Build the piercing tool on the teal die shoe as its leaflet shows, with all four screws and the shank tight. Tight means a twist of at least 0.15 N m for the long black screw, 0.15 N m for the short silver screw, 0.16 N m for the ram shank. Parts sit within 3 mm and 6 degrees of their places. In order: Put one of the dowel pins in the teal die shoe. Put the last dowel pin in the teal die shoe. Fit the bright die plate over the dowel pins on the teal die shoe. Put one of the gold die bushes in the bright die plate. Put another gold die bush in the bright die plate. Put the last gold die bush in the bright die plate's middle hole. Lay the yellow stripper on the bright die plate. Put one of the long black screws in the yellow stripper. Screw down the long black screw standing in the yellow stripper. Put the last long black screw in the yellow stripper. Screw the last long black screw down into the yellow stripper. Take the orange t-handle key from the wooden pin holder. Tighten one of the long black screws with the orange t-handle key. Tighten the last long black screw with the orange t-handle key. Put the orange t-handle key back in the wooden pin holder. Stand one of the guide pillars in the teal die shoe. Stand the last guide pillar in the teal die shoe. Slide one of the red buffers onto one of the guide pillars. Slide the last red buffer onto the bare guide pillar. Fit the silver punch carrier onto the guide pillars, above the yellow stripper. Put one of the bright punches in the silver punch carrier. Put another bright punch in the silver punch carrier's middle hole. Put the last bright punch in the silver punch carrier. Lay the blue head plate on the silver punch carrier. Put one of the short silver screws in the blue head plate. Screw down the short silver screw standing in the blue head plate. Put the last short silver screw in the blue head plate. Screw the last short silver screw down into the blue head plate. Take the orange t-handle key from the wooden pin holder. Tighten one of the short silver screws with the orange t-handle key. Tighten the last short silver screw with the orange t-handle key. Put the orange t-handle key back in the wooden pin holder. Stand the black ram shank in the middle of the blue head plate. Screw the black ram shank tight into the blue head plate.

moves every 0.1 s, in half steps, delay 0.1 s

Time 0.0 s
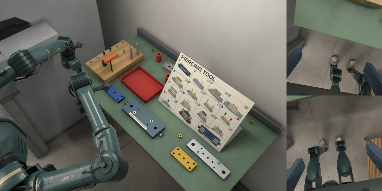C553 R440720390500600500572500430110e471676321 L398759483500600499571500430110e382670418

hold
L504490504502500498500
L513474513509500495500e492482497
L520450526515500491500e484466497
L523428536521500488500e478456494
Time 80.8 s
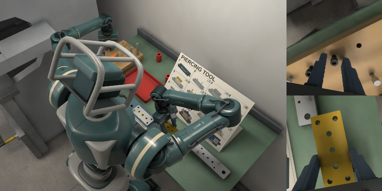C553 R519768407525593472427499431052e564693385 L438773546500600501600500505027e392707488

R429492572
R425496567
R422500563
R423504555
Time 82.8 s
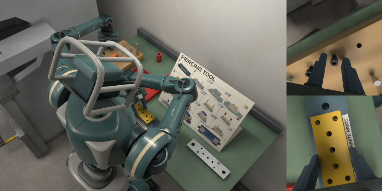C553 R486777432525593472427499431052e535703410 L438773546500600500600500505027e392707488

hold
hold
R500504500500500500514 L500500500500500502473
L500500500
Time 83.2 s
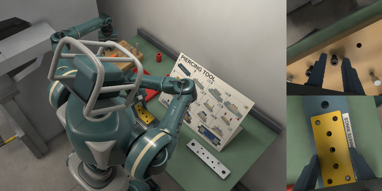C553 R486777432525593472427499431054e535703410 L438773546499600500600500505025e392707488

L502500500500500500500
L500500500
L500500500
hold
R500498500 L500498500
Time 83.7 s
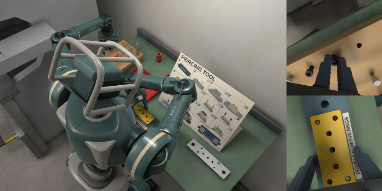C553 R486778432526593472427499431066e535704410 L438773546500600500600500505012e392707488

R502484500 L500482500
R504468496 L500466500
R524464482504500502500 L500456500
R545470466506502505510 L500450498500498500500
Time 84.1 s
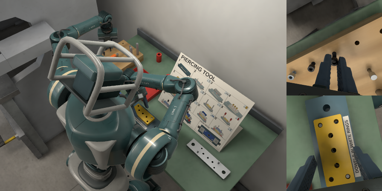C553 R489772431525593473428500431066e538700408 L438767546500600501600500505012e392705488

R565478454505502507500 L505438492500494500500
R575488445505500507500 L507426485500490500500
R578494441507500507500 L515420467500486500500
R578498441507502509500 L523420448500482500500e483468492
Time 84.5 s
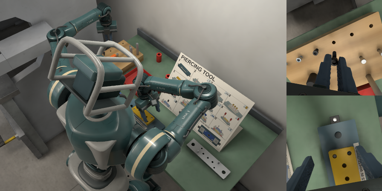C553 R505769419520596478427500432076e557696394 L440751542500600501599500512012e389700487

R580500441507502509500 L530430433498478500500e481474490
R580500441507500507500 L533444423498478500500
R578502443507500507500 L538458415498478500500
R578504443507502507500 L540468411498476500500
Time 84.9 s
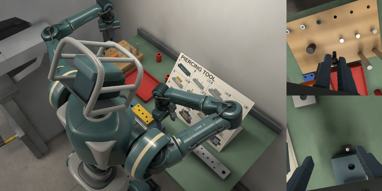C553 R523769407514598485427500432076e573695370 L448738526500600501596500529012e386696485

R578506441507502507500e538498375 L541478407498474500500
R580508441507500507500 L543484406498474500500
R580508443507500507500 L543490406498476500500
R578510443507502507500 L543494406498476500500
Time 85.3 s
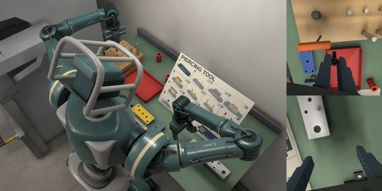C553 R541771394508599491426500433076e580696340 L457734505499600501588500547012e386695486

R578512443507502507500 L543500406498474500500
R577514445507500507500 L543504406498474500500
R575518447507500507500 L543506406498476500500e539484510
R567520450508500505500 L543508406498476500500
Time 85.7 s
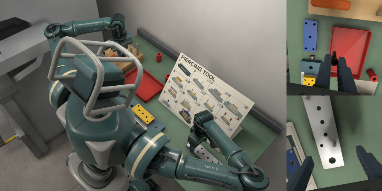C553 R558774381503600497426500433076e575701311 L466735484499600501578500563012e393692488

R550520462506500503500 L543512406500474500500
R532518477502502502500 L543514408500474500500
R517512490 L543518410498476498500
R504504498500500500500 L541520407498476498500
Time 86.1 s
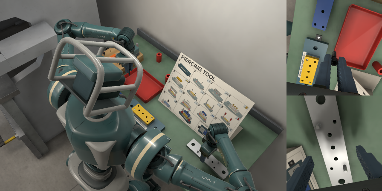C553 R566778375501600499425500434076e570703302 L476738464499600501564500576012e406690490

R500500500 L541522407498474500500
L541526409498474500500e589486496
L540530411500476500500
L540534413500476498500
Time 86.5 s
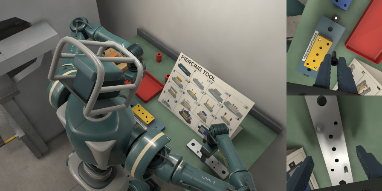C553 R566777375501600500425500433076e570703302 L484742446499600500551500586012e421688490

L538540413498476498500
L538544417500476500500
L535550425500476500500
L530556436498480498500
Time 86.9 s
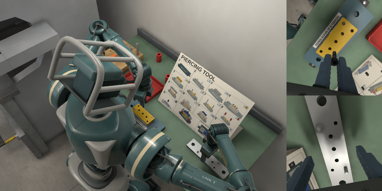C553 R566778375501600499425500433076e570703302 L493753425499600500532500595012e448690483

L518550459498486498500
L508538481500492500500
L505520492500496500500
L502506498
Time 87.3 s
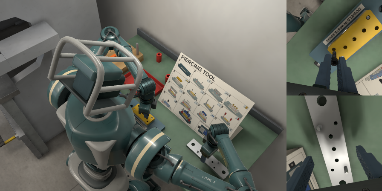C553 R566778375501600499425500433076e570703302 L496762419499600500525500597012e455695480

hold
hold
L500512502
L502524502
L502526500e504508498
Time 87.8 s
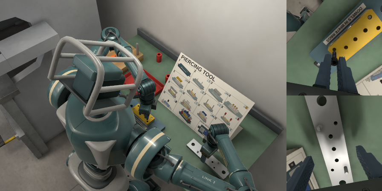C553 R566778375501600500425500433076e570703302 L496764419500600500525500597012e455697480

L500520498
L500510500
hold
hold
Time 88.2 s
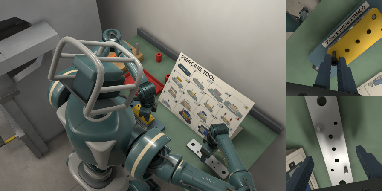C553 R566778375501600499425500433076e570703302 L496767419500600500525500597012e456697480

hold
L500514500
L500528500
L500530500
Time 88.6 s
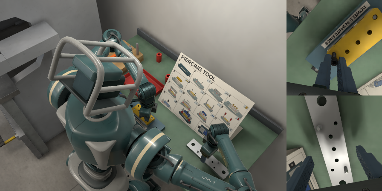C553 R566778375501600500425500433076e570703302 L496770419500600500525500597012e456699480

L500528500500508500500
L500516500500546498500
L500506500500586498500
L500504502500604500500
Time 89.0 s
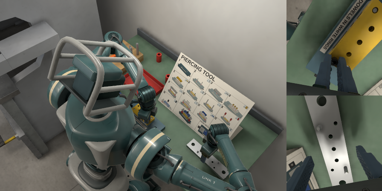C553 R566777375501600500425500433076e570703302 L496774418500600500556500583012e457701480

L500504502500606502500
L500504502500608500500e502486498
L500504502500608500500
L500504502500608500500
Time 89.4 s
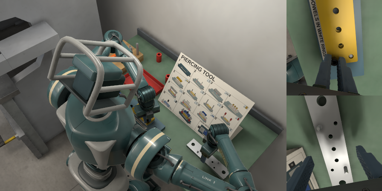C553 R566777375501600500425500433076e571702303 L496774418500600500599500515012e457698479

L500502502500608500500
L500502502500608500500
L500504502500608500500
L500504502500608500500
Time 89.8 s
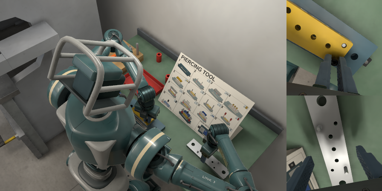C553 R566778375501600500425500433076e571702303 L496774418500600499578499438012e457697479

L500504502502608500500
L500504502502608500500
L500504502500608500500
L500504502500608500500e502486496
